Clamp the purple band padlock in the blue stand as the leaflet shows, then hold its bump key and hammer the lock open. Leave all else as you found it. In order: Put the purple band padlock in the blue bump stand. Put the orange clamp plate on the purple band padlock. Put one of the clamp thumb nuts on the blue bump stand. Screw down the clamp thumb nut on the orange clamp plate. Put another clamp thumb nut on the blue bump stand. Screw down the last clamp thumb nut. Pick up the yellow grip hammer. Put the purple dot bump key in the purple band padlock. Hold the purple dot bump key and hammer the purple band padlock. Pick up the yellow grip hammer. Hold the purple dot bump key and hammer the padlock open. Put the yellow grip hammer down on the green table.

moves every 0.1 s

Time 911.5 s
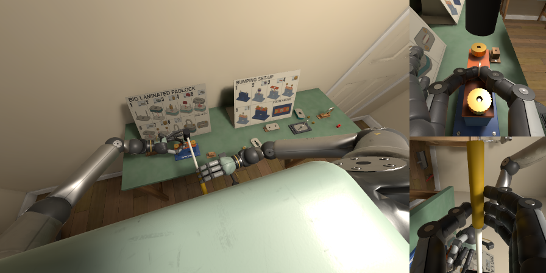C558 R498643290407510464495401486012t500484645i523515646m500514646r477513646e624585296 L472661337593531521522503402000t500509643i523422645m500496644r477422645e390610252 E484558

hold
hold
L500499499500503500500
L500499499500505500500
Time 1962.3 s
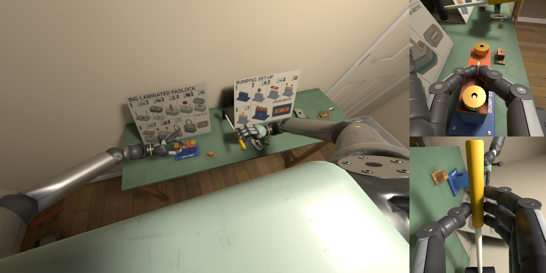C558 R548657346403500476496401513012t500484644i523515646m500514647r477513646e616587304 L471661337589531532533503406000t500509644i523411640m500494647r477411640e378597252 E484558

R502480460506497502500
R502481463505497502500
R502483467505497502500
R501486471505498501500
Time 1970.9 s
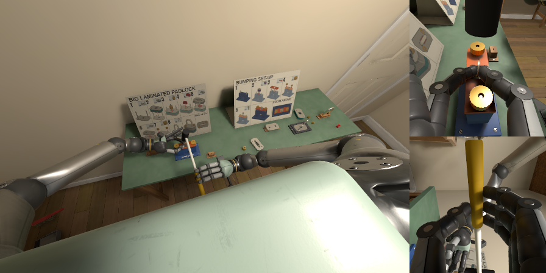C558 R495644290406488467515401492011t500483645i523514646m500513646r477512646e619593296 L471661338594531517517503401000t500509644i523411640m500494647r477411640e381594262 E484558

L500499500500503500500
Lt500492496m500510495
Lt500490495m500512494
Lt500489495m500514493
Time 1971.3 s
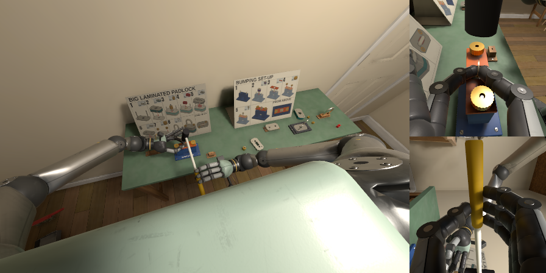C558 R495644290406488467515401492011t500483645i523514646m500513646r477512646e619593296 L471661338594531515515503401000t500509644i523411640m500494646r477411640e382593264 E484558

R500497499502500500500 Lt500487493m500517491
R503481496508500499500 Lt500488494m500515492
R504462492514500497500 Lt500493497i500501500m500508497
R496451492518501500500 Lt500492496m500510495
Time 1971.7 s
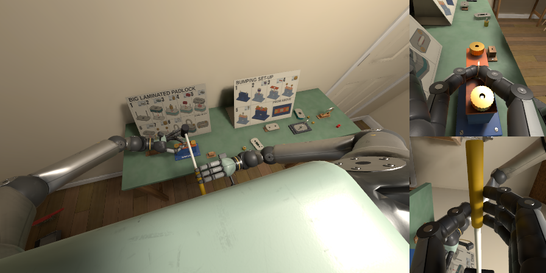C558 R496633288406495466512403479011t500483645i523514646m500513646r477512646e623586296 L471661338594531515515503401000t500509644i523412641m500494647r477411640e382593264 E484558

R486450493518502504500 Lt500490495i500502501m500513494
R488474496509501503500 L499499500t500491496i500505503m500511495
R497507499497499499500 Lt500494497i500506503m500507497
R506547505485498495500 Lt500493497i500504502m500508496
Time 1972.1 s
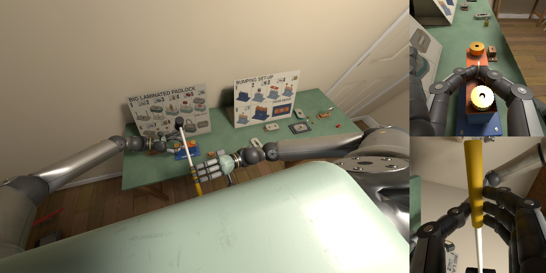C558 R493628288406496466514405473011t500483645i523514646m500513646r477512646e625582297 L471661338594531515515503401000t500509644i523417643m500494647r477411640e382594264 E484558

R512578510475497492500 Lt500491496i500502501m500511495
R515593512470497490500 Lt500490495i500503501m500513494
R513558507481498493500 Lt500488494m500515493
R509481498506501502500e512482501 Lt500487494m500516492
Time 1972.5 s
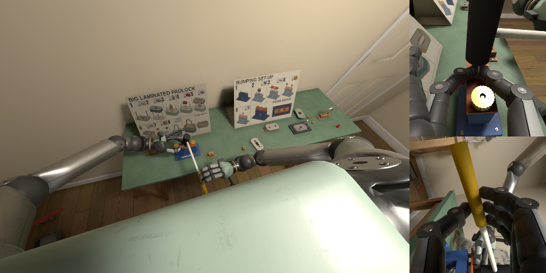C558 R499655291407495464505400503012t500483645i523511645m500513646r477516647e615597296 L471661338594531515515503401000t500509644i523421644m500495646r477411640e382593264 E484558

R506424492525503507500i500494498r500483494 Lt500485493i500502501m500518491
R501428491523503507500i500490496r500489496
R491487496504500501500i500487495r500492497
R484532501490499497500 Lt500487493m500517491
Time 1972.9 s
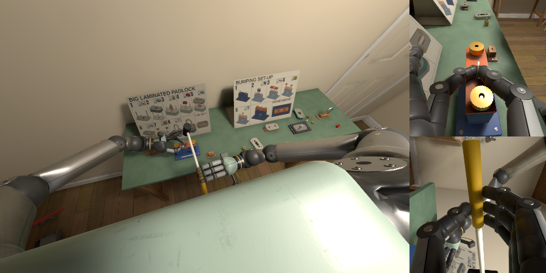C558 R497639290406496465509402485011t500483645i523514646m500513646r477512646e624584297 L471661338594531515515503401000t500508644i523422645m500494647r477411640e382594265 E484558

R488528502491499497500 Lt500492496i500501500m500511495
Lt500494497m500508496
R500500498500500500500 Lt500491496m500509496
Lt500489495i500499500m500512494
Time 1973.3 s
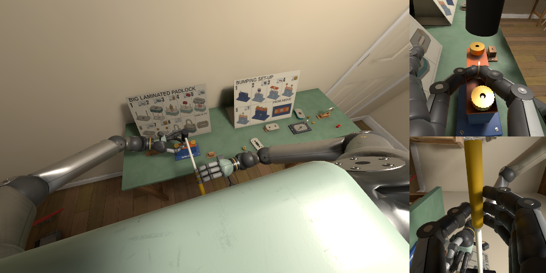C558 R495644290406496465508401491011t500483645i523514646m500513646r477512646e620590297 L471661338594531515515503401000t500509644i523423645m500494647r477411640e382593264 E484558

R500499499 Lm500511495
Lt500493497m500506497
L499499500500501500500t500492496m500508496
Lt500490496m500511495
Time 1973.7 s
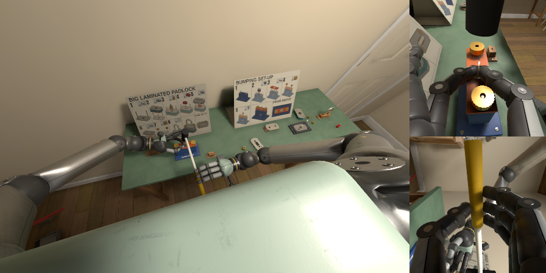C558 R495643290406496465508401491011t500483645i523514646m500513646r477512646e620590297 L471661338594531514514503401000t500509644i523422645m500494646r477411640e382593264 E484558

L500499500500501500500t500489495m500514494
Lt500487494m500515493
Lt500486493m500517491
Lt500485492m500518490
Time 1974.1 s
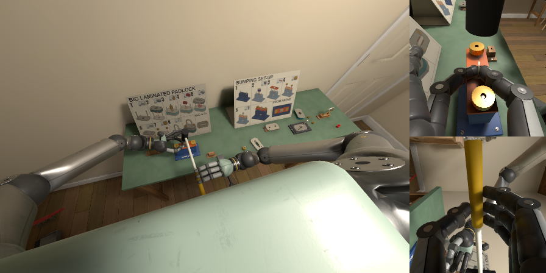C558 R495643290406496465508401490011t500483645i523514646m500513646r477512646e620590297 L471661338594531513513503401000t500509644i523422645m500495646r477411640e382593265 E484558

R501492498503500501500
R504474494509500502500
R502457492514501503500
R491449492516501505500
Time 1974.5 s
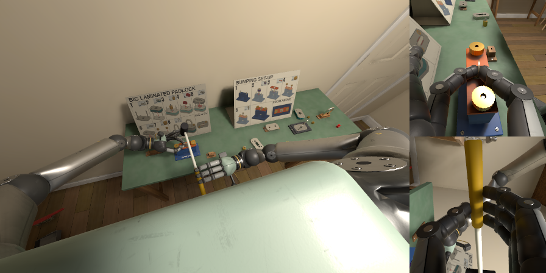C558 R496631288406498466511403477011t500483645i523514646m500513646r477512646e624584296 L471661338594531513513503401000t500509644i523422645m500495646r477411640e382593265 E484558

R485458494513501505500 L499499500
R491486497505500502500 L499499500
R501524501493499497500
R509561507481498494500e483526506
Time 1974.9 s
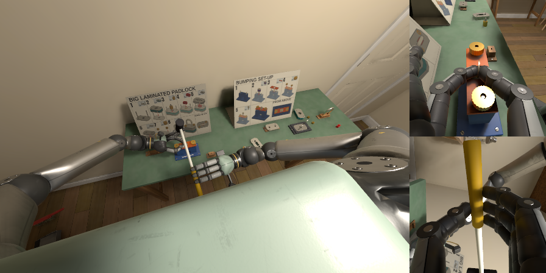C558 R494632288406498465511403478011t500483645i523514646m500513646r477513646e625583297 L471661338594531513513503401000t500509644i523422645m500495646r477411640e383593265 E484558

R514586511472497491500
R515587512472497490500
R511528504491499496500
R507455495515502504500t500523489i500494498r500484494
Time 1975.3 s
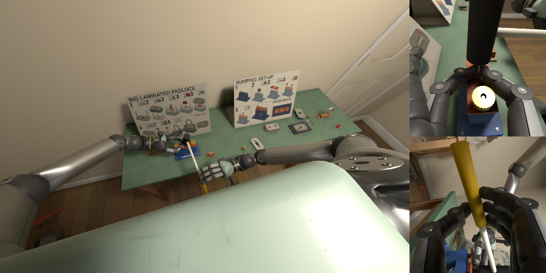C558 R499652291407496463504400501012t500483645i523512645m500513647r477515647e616595297 L471661338594531513513502401000t500509644i523422645m500495646r477411640e382593265 E484558

R506414490527503509500
R498446492517502506500i500489496r500490496
R487511499497500499500
R484535503489499496500e478528510 Lt500488494m500515493
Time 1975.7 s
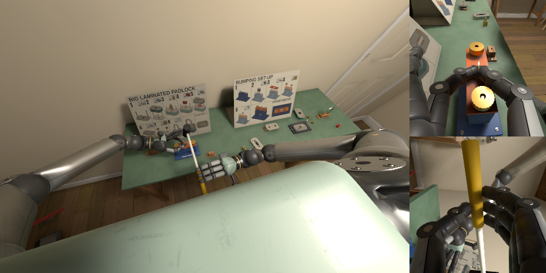C558 R496641290406497465507401488011t500483645i523513646m500513647r477513646e623585297 L471661338594531513513503401000t500509644i523422645m500495646r477411640e382593266 E484558

R491521502493499498500 Lt500492497i500501500m500508497
Lt500493497m500507497
R501500497 Lt500490496m500509496
Lt500488495i500499500m500511495
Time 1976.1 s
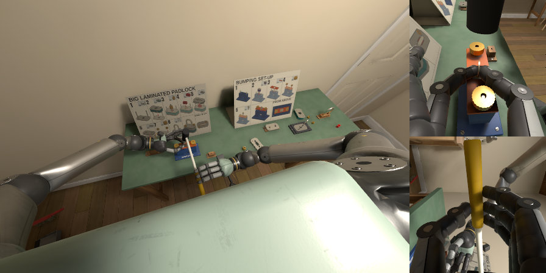C558 R496643290407497464507401491011t500483645i523514646m500513647r477512646e620589298 L471661338594531513513503401000t500509644i523423645m500495647r477411640e382593265 E484558

Lt500487494m500514493
Lt500486493m500517491
L499499501501501500500t500485492m500518490
L499499501501502500500
L499499501500501500500
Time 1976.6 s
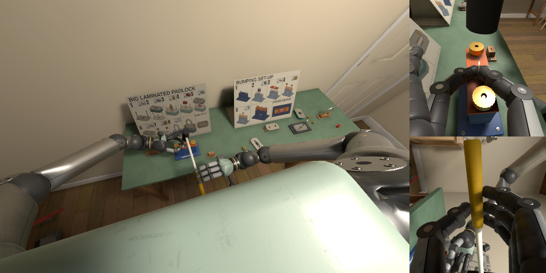C558 R496643290407497464507401491011t500483645i523514646m500513647r477512646e620589298 L471661338594531512512503401000t500509644i523422645m500495646r477411640e383593266 E484558

hold
hold
R502480497506499502500
R504460494512499503500
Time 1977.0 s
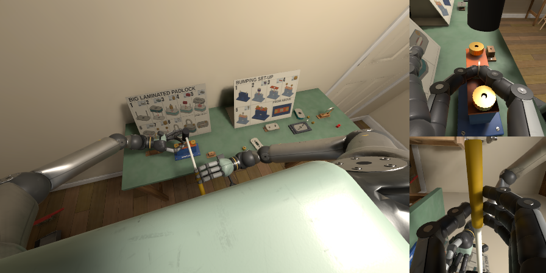C558 R496640290407497464508401488011t500483645i523514646m500513647r477512646e621587298 L471661338594531512511503401000t500509644i523422645m500495646r477411640e383593266 E484558

R495452493516500504500
R486456494515500505500
R489480496507500503500
R498512500496500499500
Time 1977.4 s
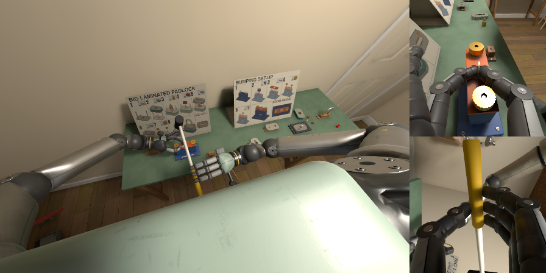C558 R493624288407499463512405471011t500483645i523513646m500513647r477513646e625581298 L471661338594531512512503401000t500509644i523422645m500495646r477411640e383593267 E484558

R506549505484498495500
R512577510475497492500e475535506
R514589512472497491500e468542506
R512560508481498493500
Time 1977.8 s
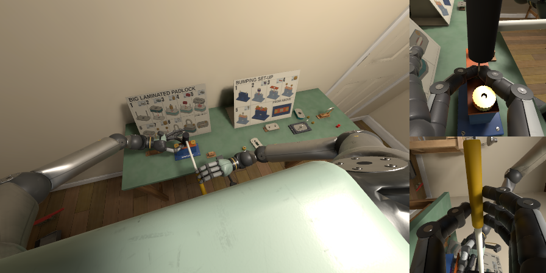C558 R497653292408496461503400503012t500483645i523512646m500513647r477515647e615594299 L471661338594531512512503401000t500509644i523422645m500495646r477411640e383593266 E484558

R508489499504501500500i500492497r500486495
R506431493522503506500i500497499r500480493
R504414490526503508500i500493498r500484494 Lm500516491
R495466494510501503500i500487495r500492497
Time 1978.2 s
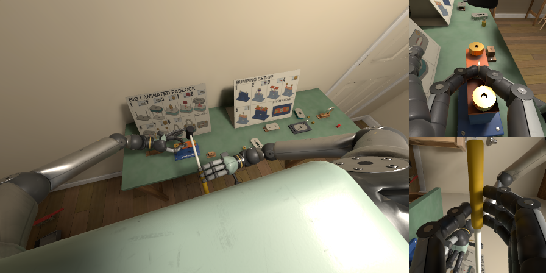C558 R500635290407498463508402483011t500484645i523515647m500513647r477512646e625582297 L471661338594531512512503401000t500509644i523422645m500495646r477411640e383593266 E484558

R485524501492499498500
R485534503489498497500i500489495r500489496
R493514501
hold
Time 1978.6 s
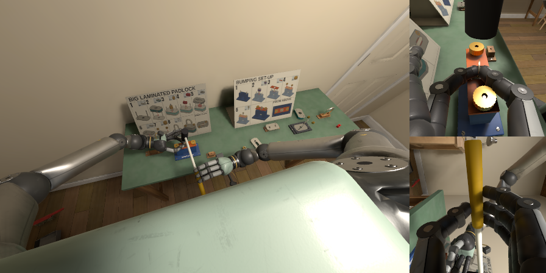C558 R495643290408497461506400492011t500484645i523514646m500513647r477512646e620589298 L472661338595530511511502401000t500509644i523422645m500495646r477411640e383593266 E484558

hold
hold
hold
L499499501500503500500
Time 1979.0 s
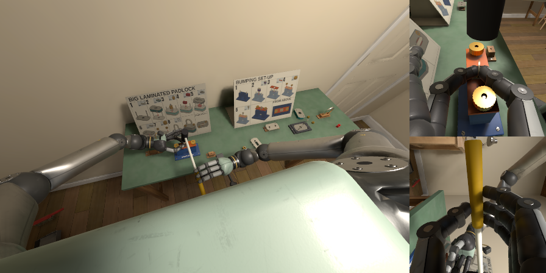C558 R495643290408498461506400492011t500484645i523514646m500513647r477512646e620589299 L471661338594531512511503401000t500509644i523422645m500495646r477411640e383593266 E484558

L499499501500505500500
L499499501501504500500
hold
hold
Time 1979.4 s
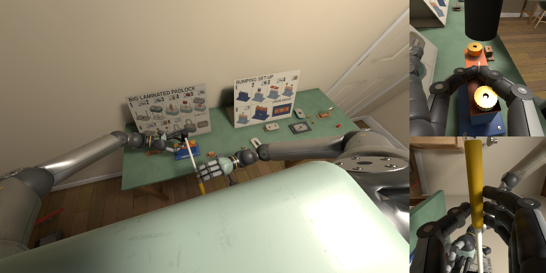C558 R495643290408498461506400492011t500484645i523514646m500513647r477512646e620589299 L471661338595530507507503400000t500509644i523422645m500495646r477411640e384592269 E484558

L499500497500491500500
L500500495500483500500
L499499495500487500500
L499499497500495500500
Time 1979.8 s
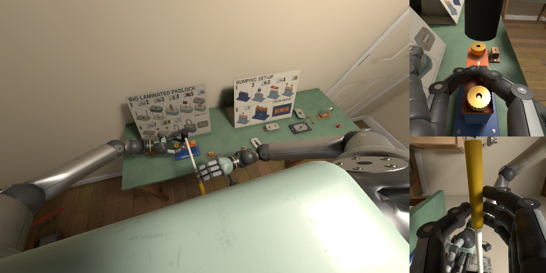C558 R496643290408498461506400492011t500484645i523514646m500513647r477512646e620589299 L472661338593531522522503403000t500508644i523422645m500494646r477411640e380596259 E484558

hold
Lt500488494m500515493
Lt500493497m500509497
Lt500497499m500503499
Lt500501500m500500499
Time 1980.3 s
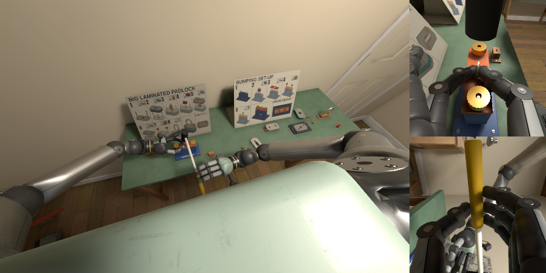C558 R496643290408498461506400492011t500484645i523514646m500513647r477512646e620589298 L471661337592531523523503403000t500508644i523422645m500493647r477411640e380596258 E484558

Lm500500499
Lm500500499
Lt500501500m500499500
Lt500503500m500497500
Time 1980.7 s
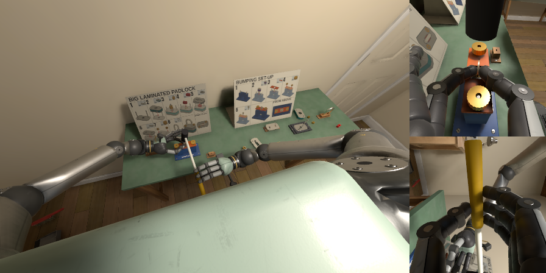C558 R496643290408498461506400492011t500484645i523514646m500513647r477512646e620589298 L471661337592531523523503403001t500510644i523422645m500492646r477411640e380596258 E484558

Lt500506500i500492496m500494500r500495497
Lt500506500i500486492r500493495
Li500483489r500495496
L500499498500499500500i500484489r500491492
